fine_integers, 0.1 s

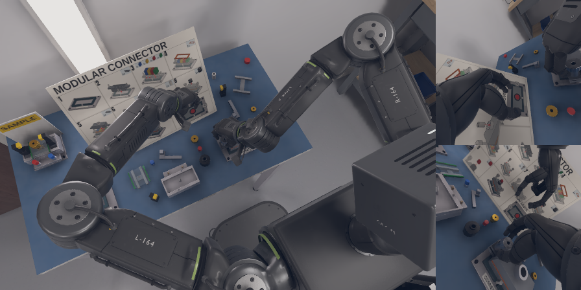R 403 64 939, -1 -1 -100, 93 37 -1, 31, tips 12 18 104, 20 61 105, 6 61 105, -9 34 56, -18 32 50. L 522 128 977, 0 0 -100, -53 85 0, 41, tips 13 -12 104, 20 -66 105, 6 -66 105, -8 -34 55, -18 -33 50. Base. Camera 151 245 1711, 30 -19 -94, -44 -90 4
40323,6384,93917,-17653,-25941,225,3054,1248,1765,10414,1981,6070,10500,559,6088,10522,-868,3376,5573,-1771,3245,4988,52222,12826,97665,8601,-30206,3,4106,1264,-1229,10437,2037,-6602,10482,568,-6588,10518,-799,-3405,5527,-1795,-3293,4983,0,0,0

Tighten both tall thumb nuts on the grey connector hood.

40493,6199,93927,-14009,-28153,14,3015,1285,1693,10438,1969,6096,10500,574,6110,10519,-871,3375,5584,-1808,3256,4931,52280,12732,97656,8602,-30206,-13,4113,1278,-1201,10434,2036,-6607,10480,567,-6593,10514,-803,-3429,5533,-1825,-3307,4964,13,-15,3
